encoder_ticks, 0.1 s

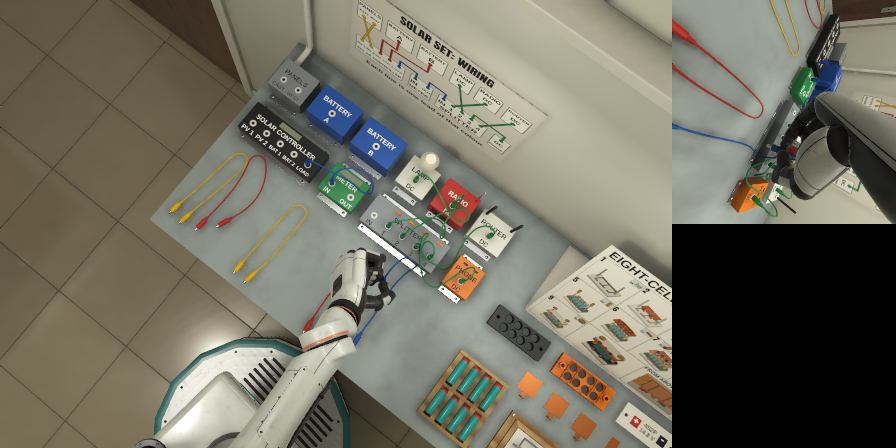R joints -11 -6 133 16 11 -104, 589 71 111, 61 -45 -65, 30 90 -33, 0, tips 25 54 154, 26 78 156, 9 64 89, -14 61 79, -31 59 72. Torso joints 431. Base. Camera 441 90 1404, 12 11 -99, 72 -70 1
1927,1980,3560,2234,2177,860,0,25,54,154,26,78,156,9,64,89,-14,61,79,-31,59,72,431,0,0,2048

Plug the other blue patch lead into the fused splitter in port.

1885,2010,3566,2338,2026,874,0,26,64,149,28,68,151,9,64,89,-15,61,79,-30,59,72,431,0,0,2048
